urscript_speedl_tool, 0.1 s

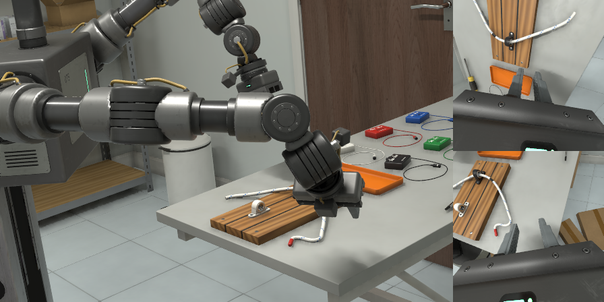R 151 529 1262, 27 71 65, 92 -1 -38, 40. L 56 472 1645, 24 94 -24, -53 34 78, 21. Camera 620, -3 30 95, 99 10 0

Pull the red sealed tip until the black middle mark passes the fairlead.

speedl(in_tool([0.062, -0.066, -0.111, 0.00, 0.00, 0.00]), a=5) # right
rq_move(163) # right
speedl(in_tool([0.000, 0.000, 0.000, 0.00, 0.00, 0.00]), a=5) # left
rq_move(207) # left
